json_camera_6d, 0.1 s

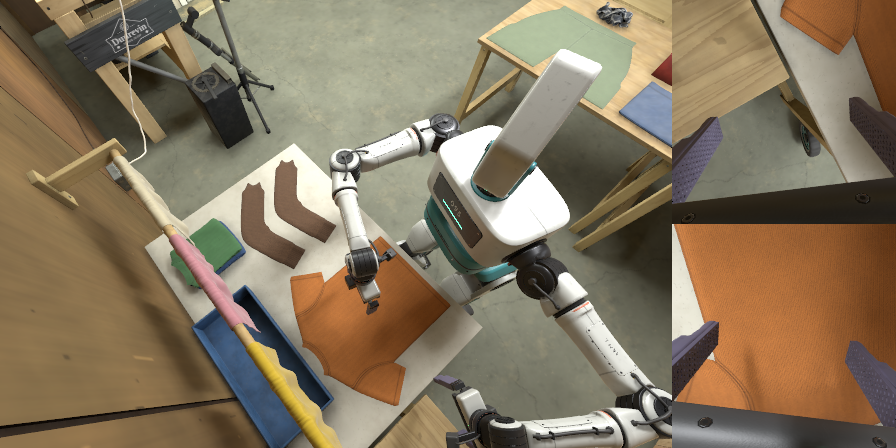R 75 201 1044, 4 42 91, 39 83 -40, 128. L 297 471 887, -9 27 96, -36 -91 22, 128. Base. Camera 1152, -4 -42 -91
{"right": {"position": [0.075, 0.201, 1.044], "rotation": [0.921, -0.367, 0.133, 0.389, 0.829, -0.402], "gripper": 0.128}, "left": {"position": [0.297, 0.471, 0.887], "rotation": [-0.927, 0.329, -0.181, -0.364, -0.906, 0.217], "gripper": 0.128}, "base": [0.000, 0.000, 0.000]}

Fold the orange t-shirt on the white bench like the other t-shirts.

{"right": {"position": [0.075, 0.201, 1.044], "rotation": [0.921, -0.367, 0.132, 0.389, 0.829, -0.401], "gripper": 0.128}, "left": {"position": [0.281, 0.475, 0.910], "rotation": [-0.953, 0.261, -0.156, -0.289, -0.936, 0.199], "gripper": 0.128}, "base": [0.000, 0.000, 0.000]}
